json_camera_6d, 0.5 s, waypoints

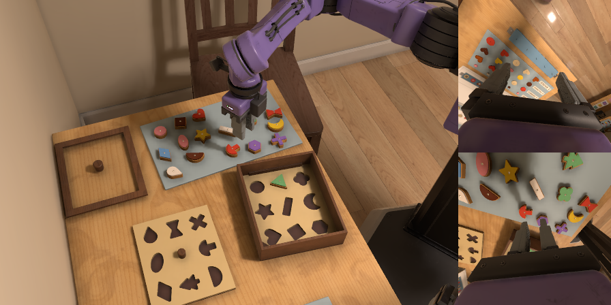R 32 -54 1062, 0 61 79, 62 -62 48, 24. L 319 254 643, 0 61 80, 80 47 -36, 94. Base. Camera 1694, 0 -61 -80
{"right": {"position": [0.032, -0.054, 1.062], "rotation": [-0.786, -0.487, 0.380, 0.618, -0.624, 0.478], "gripper": 0.024}, "left": {"position": [0.319, 0.254, 0.643], "rotation": [0.594, -0.639, 0.488, 0.804, 0.474, -0.358], "gripper": 0.094}, "base": [0.000, 0.000, 0.000]}

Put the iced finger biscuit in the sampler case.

{"right": {"position": [-0.003, -0.072, 1.121], "rotation": [-0.949, -0.252, 0.189, 0.314, -0.754, 0.577], "gripper": 0.024}, "left": {"position": [0.318, 0.255, 0.643], "rotation": [0.594, -0.639, 0.489, 0.804, 0.473, -0.359], "gripper": 0.094}, "base": [0.000, 0.000, 0.000]}
